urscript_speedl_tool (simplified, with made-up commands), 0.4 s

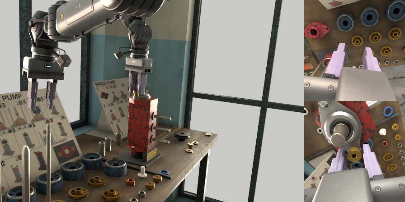R -45 169 1094, 0 100 0, 73 1 -68, 34. L -291 176 783, -9 100 -1, 76 7 64, 36. Base. Camera 452, 1 18 98, 100 -7 0

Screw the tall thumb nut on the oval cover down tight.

right: speedl(in_tool([-0.001, 0.000, 0.001, 0.00, 0.00, -0.03]), a=5)
right: rq_move(255)
left: speedl(in_tool([0.000, 0.000, 0.000, 0.00, 0.00, 0.00]), a=5)
left: rq_move(157)
set_base([0.000, 0.000, 0.000])
